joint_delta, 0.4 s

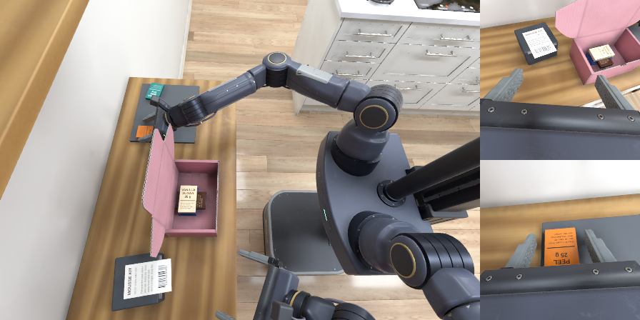R joints 37 88 73 66 41 -40 52, 786 -236 893, 84 1 -55, 0 -100 0, 73. L joints 90 39 97 128 89 -25 35, 475 243 1069, 76 -31 -58, -38 -93 0, 110. Torso joints 549. Base. Camera 502 222 1614, -7 -43 -90, -100 1 7

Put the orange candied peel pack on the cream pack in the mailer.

R497507497489495508500468 L500500500500500500499500 B500500500
